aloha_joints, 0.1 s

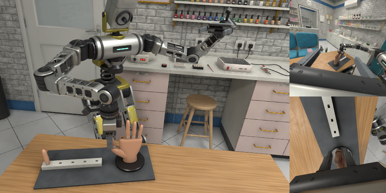R joints 77 49 -77 82 -99 92 150, 511 -295 116, 0 0 -100, -88 47 0, 36. L joints 65 52 -11 79 -50 86 -44, 469 277 498, 23 -97 -7, -97 -23 -7, 110. Torso joints 368. Base. Camera 1105 -602 651, -70 55 -45, 59 80 6
[1.136, 0.914, -0.200, 1.387, -0.864, 1.499, -0.759, 1.00, 1.348, 0.847, -1.352, 1.430, -1.725, 1.603, 2.622, 0.32, 0.368, 0.000, 0.000, 0.000]

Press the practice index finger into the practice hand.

[1.136, 0.915, -0.200, 1.389, -0.864, 1.498, -0.759, 1.00, 1.327, 0.959, -1.340, 1.494, -1.713, 1.591, 2.575, 0.32, 0.368, 0.000, 0.000, 0.000]
